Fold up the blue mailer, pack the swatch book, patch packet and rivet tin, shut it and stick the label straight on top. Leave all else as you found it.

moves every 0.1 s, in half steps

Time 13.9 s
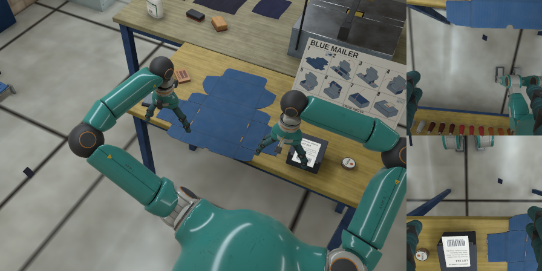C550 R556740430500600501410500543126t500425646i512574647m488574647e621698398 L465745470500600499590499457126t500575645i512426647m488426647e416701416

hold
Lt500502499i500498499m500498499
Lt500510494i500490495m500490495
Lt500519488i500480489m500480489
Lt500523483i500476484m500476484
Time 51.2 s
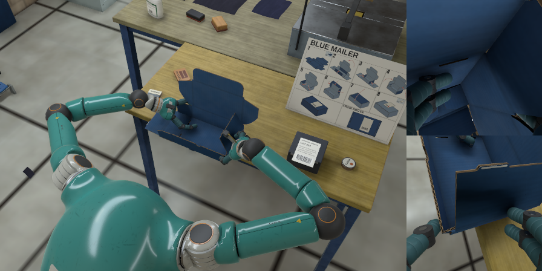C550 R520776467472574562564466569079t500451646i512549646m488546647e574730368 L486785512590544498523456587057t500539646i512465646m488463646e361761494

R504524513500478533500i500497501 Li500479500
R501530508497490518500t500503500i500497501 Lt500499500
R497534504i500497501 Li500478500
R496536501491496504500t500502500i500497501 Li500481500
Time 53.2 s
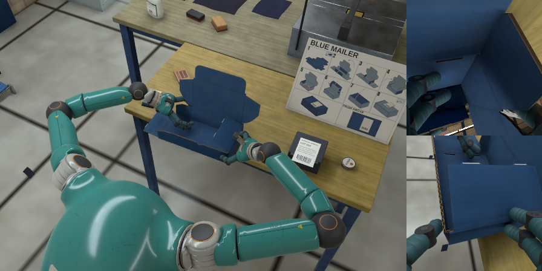C550 R520778469455565561561472574078t500453645i512551645m488545646e575734365 L481784515584554492525476594064t500538645i512450648m488463646e362757495

L431462544473498513500t500489498i500517498m500508499
L424464537482500509500t500482496i500523497m500514498
L431470512486498508500t500504501i500501500m500497501
L446476482488496508500t500507502i500502501m500496501
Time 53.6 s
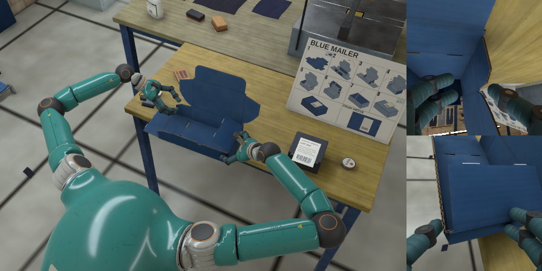C550 R520778469455565561561472574078t500453645i512551645m488545646e575734365 L466776521580558484524493597039t500526644i512468646m488472646e356751493

L467488457488496508500t500512502i500495501m500491501
L482498452490496508500t500506500i500499500
L495502473
Ri500496501
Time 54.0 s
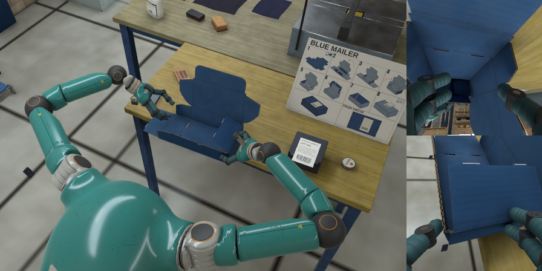C550 R520778469455565561561472574078t500453645i512551645m488545646e575734365 L460774512577561483522500598057t500538645i512463647m488464647e349745489

Rt500501500
hold
hold
hold
L503504507
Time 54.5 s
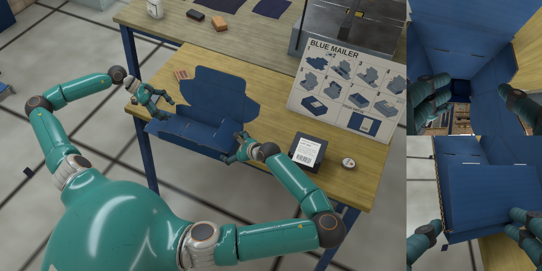C550 R520778469455565561561472574078t500453645i512551645m488545646e575734365 L461774513577561483522500598058t500538645i512463647m488463647e350745489

hold
hold
hold
L530496489496494501500t500493500i500507500m500507500
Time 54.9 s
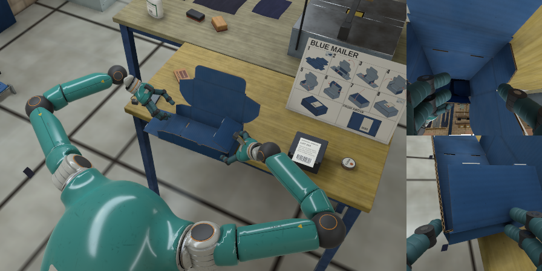C550 R520778469455565561561472574078t500453645i512551645m488545646e575734365 L461774513577561483522500598058t500538645i512463647m488463647e350745489

L562490473491486503500t500488500i500512500m500512500
L588484461489480504500t500488500i500512500m500512500
L606480454487476504500t500488500i500512500m500512500
L615476450485474503500t500488500i500512500m500512500
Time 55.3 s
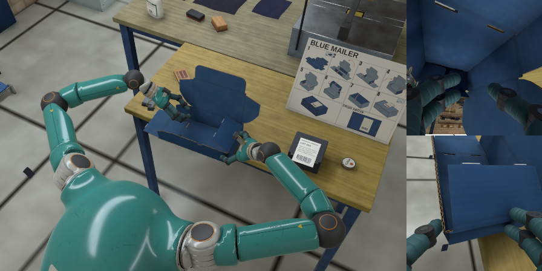C550 R520778469455565561561472574078t500453645i512551645m488545646e575734365 L481770503577563489507509599030t500524645i512477647m488477647e361747495

L613478449483472503500t500497499i500502499m500502499
L612482451485474503500t500490497i500508498m500508498
L612490455487478504500t500498500i500502500m500502500e616490523
L602506465491486503500t500491498i500507499m500507499
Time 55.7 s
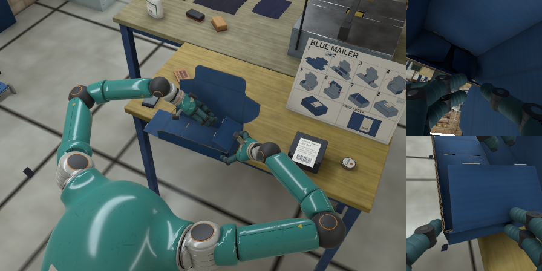C550 R520778469455565561561472574078t500453645i512551645m488545646e575734365 L505766492577564496490518598016t500516644i512483646m488484646e385746502

R498528500487500504500 L588526475t500501502i500501501m500500501
R502520500495496505500e499500506 L553552489498498500500t500497499i500503499m500503499
R497508504505490507500t500502500i500492502m500498501e503508496 L525570494t500490496i500501501m500509497
R501496504511488508500t500505500i500490502m500494501e501514494 L510578500t500485494i500507498m500512496
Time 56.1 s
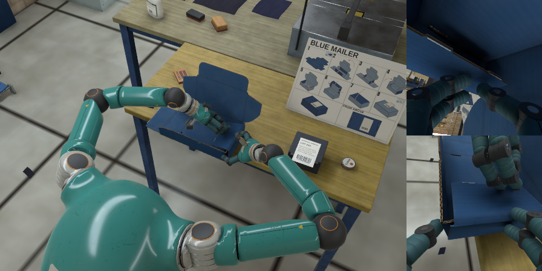C550 R521778469451561563559470575077t500454645i512550646m488545647e575735364 L515777489577564496488520597002t500509642i512490644m488490644e397750503

R503488505513490508500i500491501m500495500 L508576499t500491496i500505499m500508498
R503488505509494504500 L506566499t500510504i500493504m500494503
Rt500502500i500498500m500498500 L509544497t500512505i500488505
Rt500503500i500498500m500498500 L511528494i500487506e511508496
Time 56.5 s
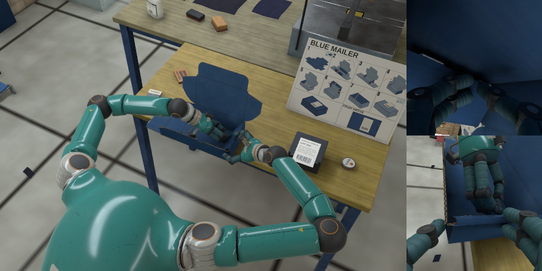C550 R522777470448556564557467575070t500456646i512544647m488542646e576736363 L517788489577564496488520597005t500513644i512490645m488491644e398758502

Rt500502500i500499500 L516510491i500488504m500493503
R494500501500496500500 L523502488m500492503
R489502502500492500500 L528498483i500488504m500490503
R487500504500490500500 L528494483i500486504m500488504
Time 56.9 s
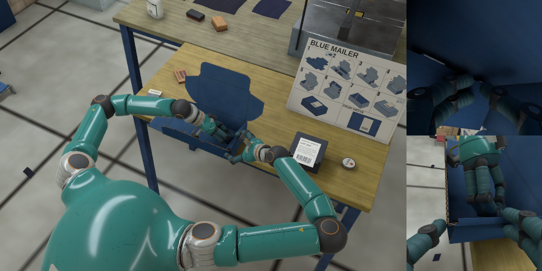C550 R523776470448556564557467575069t500457646i512543647m488544645e576736362 L520788488576565497488519597005t500515645i512492645m488494643e401757502

R483502505498490500500t500497500i500503500m500502501 L528494481m500485506
Rt500496500 L524496482i500482505m500483507
Rt500495500i500503500m500501502 Li500481506m500479508
Rt500497500 Li500479507m500476509
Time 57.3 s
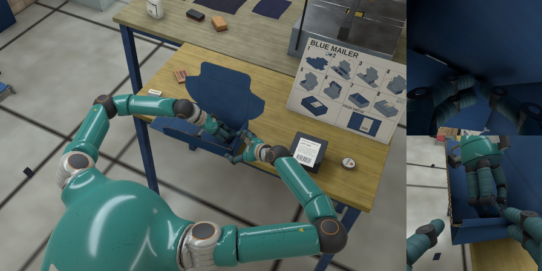C550 R523776469448557564557467575077t500453646i512546647m488548645e576736362 L522787488576565497487519597004t500515645i512492644m488496642e404757502

Rm500498503 Li500477507m500474509
L515498482i500476507m500471509
R479504506m500497504 L520496481i500475506m500470508
L522492478i500474506m500468508
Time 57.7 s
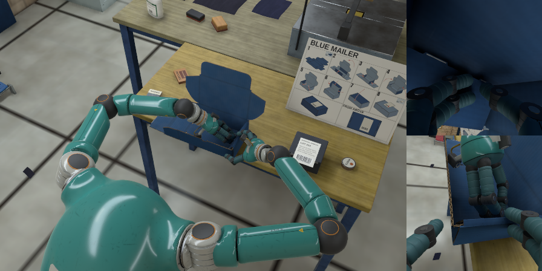C550 R524776469449557564557467575078t500452646i512546647m488550646e576735361 L522786488576565498487519597006t500515645i512490645m488494643e404757502

R476502508 L525492476i500474506m500466508
Rm500494503 L525492474i500474505m500465508
Rm500489503 L517496483i500481503m500474505
Rm500497499 Li500495500m500509498
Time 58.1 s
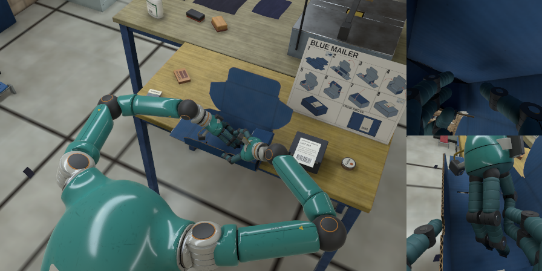C550 R521776470446556562554467577076t500452646i512546647m488545649e576736364 L526785484577564496488520597034t500515645i512465651m488463651e408757501

Rm500500498 Li500514497m500520496
Rm500502498 Li500519496m500520496
L500500502i500517497m500513497
Lm500509497
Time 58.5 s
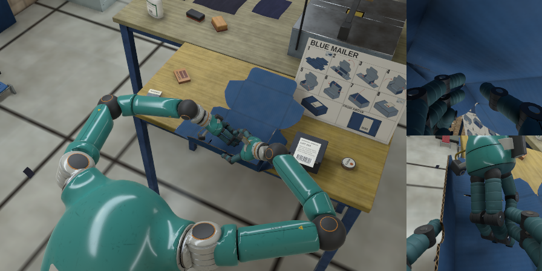C550 R521776470445557561553467578078t500452646i512546647m488548647e576737364 L526785484577564496488520597016t500516645i512483647m488482648e408757501

Li500504499m500508498
Lm500507498
Rm500497499
R500504498m500496499 Lm500505499
R500510498498502498500 Lm500505499
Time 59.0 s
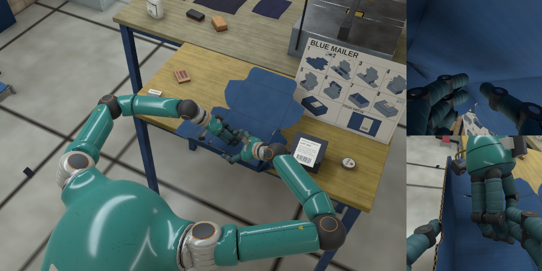C550 R521777470445557561553467578079t500452646i512546647m488550646e576737364 L526785484577564496488519597013t500515645i512485646m488486646e408757501

R500520498495504493500m500495500 L497504504
R498528498494506489500m500494500 L493506505
R499534496494506489500m500493500 L489508506m500504499
R499534496492506490500m500492500 L486508508
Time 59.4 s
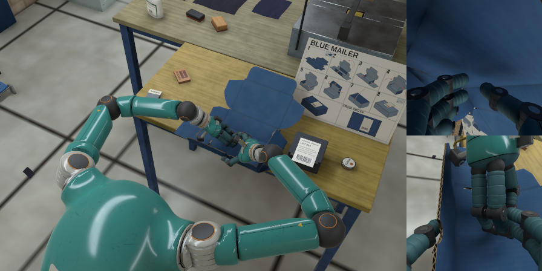C550 R521782471452562562553465577079t500452646i512546647m488551646e575736366 L524788485576565496488519597013t500515645i512485646m488486647e407758501

R501526496493504495500m500491501 L486506510
R499510496494502499500m500489501 L488504510
R501482496491504504500m500489501 L488502510
R502456498488508508500 L486498508
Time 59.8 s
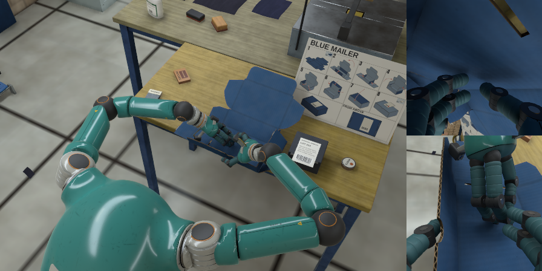C550 R521780470453565560556469577075t500452646i512547647m488542647e575735367 L521789487577564497488519597011t500515645i512485646m488489646e403759501

R502462500491506506500m500499500 L489500504m500500499
R500486500m500505500 Lm500497500
R500498500 Lm500496501
L500500500
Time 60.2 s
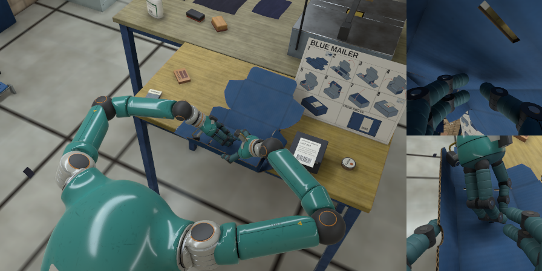C550 R521777470453566559558473577077t500452646i512547647m488545647e575733367 L520789487577564496488520597013t500515645i512485646m488486646e402759502

Rm500502500
hold
hold
L498498498
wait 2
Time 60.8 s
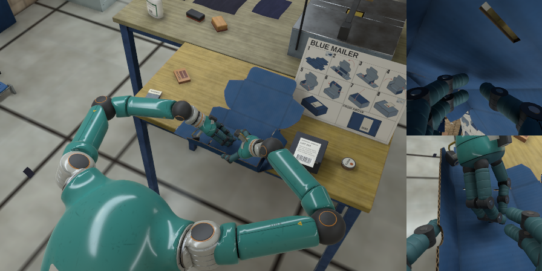C550 R521777470453566559558473577077t500452646i512547647m488546647e575733367 L520789487577564496488520597013t500515645i512485646m488486646e402759502

hold
R494484499t500494500i500507500m500508500 L492484513t500507500i500493500m500492500
R486468499500498498500t500486500i500515500m500516500 L481468525t500516500i500485500m500484500
R481456505500488490500t500477500i500518500m500518500 L463462538t500521500i500479500m500478500e462468505
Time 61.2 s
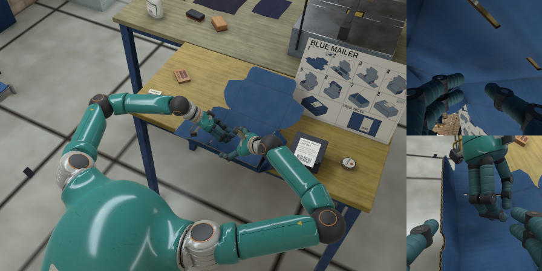C550 R519772470453567558556472578096t500443646i512556647m488556647e575732367 L517784490577564496488520597032t500525645i512476647m488476647e400757502

R482454511497474481500t500477498i500526497m500526497 L447462545
R492466523496454467500t500476493i500527492m500527492 L433466547t500509500
R500482533496438455500t500483493i500520492m500521492 L424474547m500496500
R503492537495432450500t500488494i500511494m500511494 L422476547
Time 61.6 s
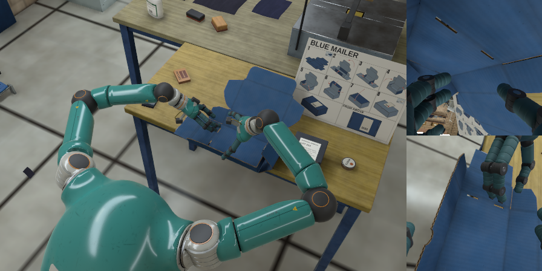C550 R518767474454578542522465591126t500418641i512582642m488582642e572730381 L504778500577564497488520597057t500537645i512464647m488463647e385751502

R505496540495430448500e457478606 L424478547496502501500
R507500538495430448500t500497498e450476599 L428486550492508501500
R507508538497432449500t500499499e445478590 L431494555488512500500
R511528541497432449500e445488580 L434502559484516501500
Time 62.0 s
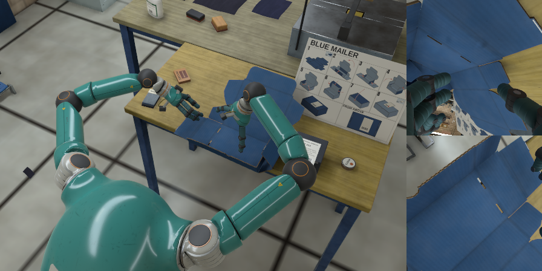C550 R520767482472594518461471588126t500412638i512587639m488587639e562726403 L489775511576564489492525597057t500538645i512463647m488463647e372750499

R515548541495432448500e444498575 L438508560480518500500
R519570542497436451500e450508564 L441510558476520500500
R517582540498442457500 L441512558476520500500
R512578524499464473500 L443512559478520500500
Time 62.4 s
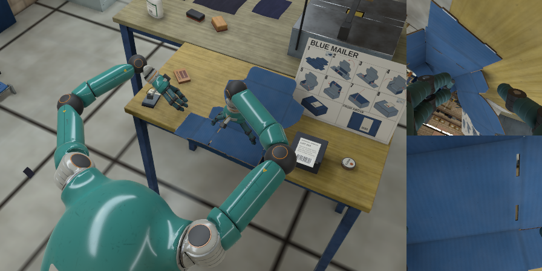C550 R524783491503600508417498556126t500412637i512587639m488587639e551727417 L473777526573559466507543590058t500538645i512463647m488463647e372754499

R504566509500486490500 L445512557478520500500
R502550500501496496500 L453508548480518500500
R500532500 L463508536486514501500
R500522500 L480504519
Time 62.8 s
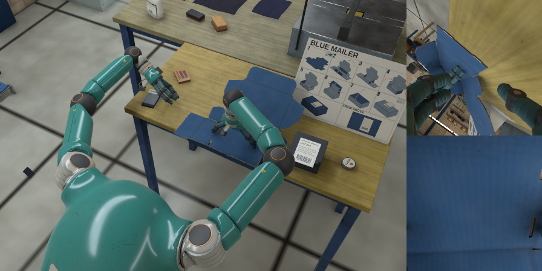C550 R525792492506599509415500553126t500412637i512588638m488587639e550732419 L464778535568554450518554582058t500538645i512463647m488463647e383755501

R498522500 L495502507498502502500
R487520504
R474520508i500498501
R459520513t500503502
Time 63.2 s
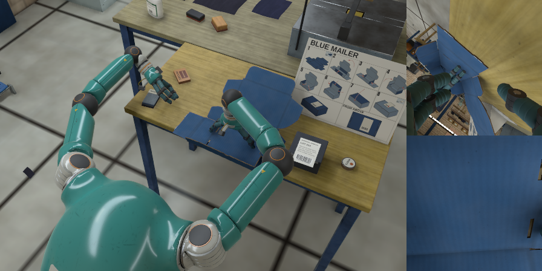C550 R522792493505599510415499553126t500409636i512588638m488587639e550733420 L464778535567554449518555582058t500538645i512463647m488463647e385755502

R448518517496498497500 L500502502
R446518517t500505503i500498502e462500532
R446518517
R444518518t500506503
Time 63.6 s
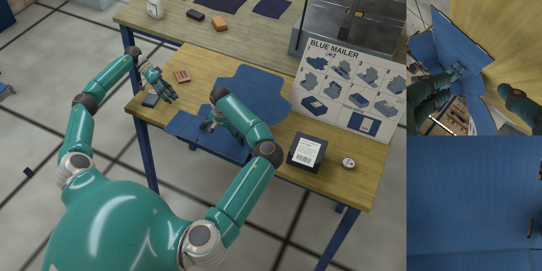C550 R512792497504599510415499552126t500409636i512588638m488587639e543733425 L464778535567554449518555582058t500538645i512463647m488463647e385755502

R444518518496498497500i500497502
R444518518t500507504
R448518517t500504502i500497502m500499500
R455518514t500505503i500496503m500496502
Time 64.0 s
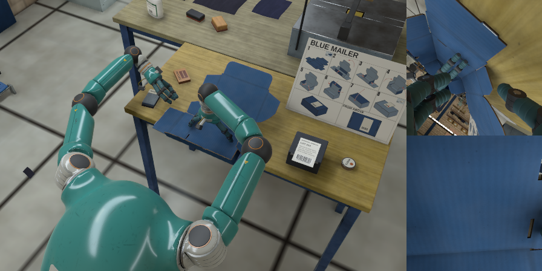C550 R502792501504599509414499552126t500410636i512588638m488587638e535734430 L464778535567554449518554582058t500538645i512463647m488463647e385755502

R464516510499498496500t500507504i500494503m500494503
R477506506t500510506i500491504m500492504
R487496502496498497500i500491504
R494488499i500494503
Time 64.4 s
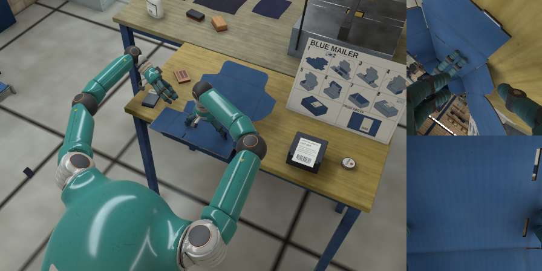C550 R498791502504599509414499551126t500415639i512583640m488582641e531734432 L464778535567554449518555582058t500538645i512463647m488463647e385755502

R498484500m500498501
R500486500t500501500i500500501m500502499e496486499
Rt500493496i500507497m500507496e496490501
hold
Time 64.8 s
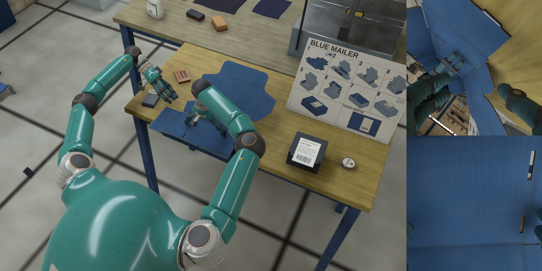C550 R498789502505600508414500551126t500416639i512584640m488583640e530731433 L464778535567554449518555582058t500538645i512463647m488463647e385755502

hold
Rt500498499i500502499
hold
R501498496500506500500t500508506i500491506m500494505 L506502499
R504494489498516500500t500511508i500487508m500491507 L514508499
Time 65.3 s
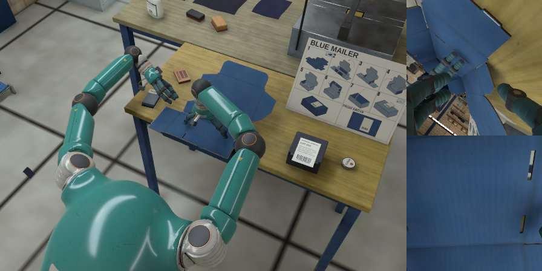C550 R498789502505600508414500551126t500412637i512587639m488586638e530731432 L464778535567554449518555582058t500538645i512463647m488463647e385755502

R509488481496528501500t500512507i500487507m500490507 L525514498
R512484476496536501500t500513504i500487504m500487505 L535520500
R513482474496540501500t500511502i500488502m500485503 L543522500
R511484474494542501500t500506500i500487500m500488501 L545522496500502500500
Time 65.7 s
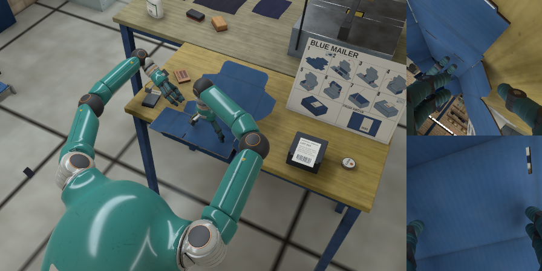C550 R500785497506600504430502572123t500429646i512569647m488570647e533729431 L471782535567554449518555582058t500538645i512463647m488463647e391757502

R515488474493546503500i500489500m500488500e512484490 L542518491
R519492473491552503500t500501500i500490500m500489500 L537510484
R523494474491558503500t500509500i500489500m500489500 L536504480
R525496476491558503500t500510500i500489500m500489500 L534500482
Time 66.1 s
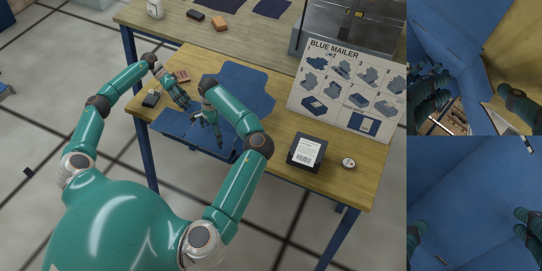C550 R504783491504600496463505593105t500434646i512555647m488556647e536727428 L480785532567554449519555582058t500538645i512463647m488463647e396759502

R525498474491558503500t500511500i500496500m500491500 L534500480
R525500474492558501500t500509500i500496500m500496500 L534500480
R520506479494548501500t500509500i500497500m500497500e519498487 L534502478
R512518488496530501500t500508500e514504490 L534502480
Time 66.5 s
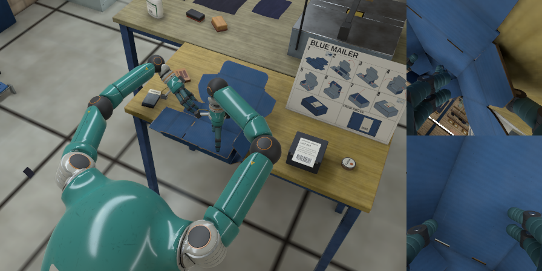C550 R509784485500599489503511599085t500447646i512548647m488548647e541727425 L488785527567554449519555582058t500538645i512463647m488463647e399759502

R505528493498514500500t500503500i500495500m500494500e509510496 L532502479
R502534498i500499500m500499500e504514501 L532502479
R500530500t500501500i500498500m500498500 L530500481
R500530498t500511500i500493500m500494500 L523500486
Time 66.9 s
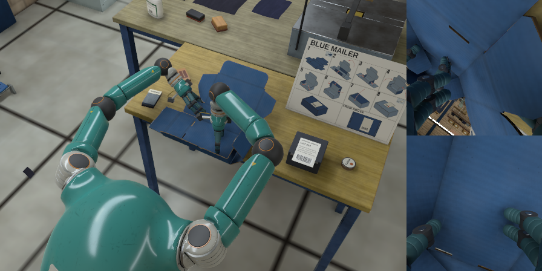C550 R509788485499599489509511599077t500450646i512544646m488544647e542729425 L494785523567554449519554582058t500538645i512463647m488463647e401760501

R500532498t500502499i500503500m500503500 L516502493
R501532496494498501500m500505501
Ri500506501m500507501
Ri500507502m500507502
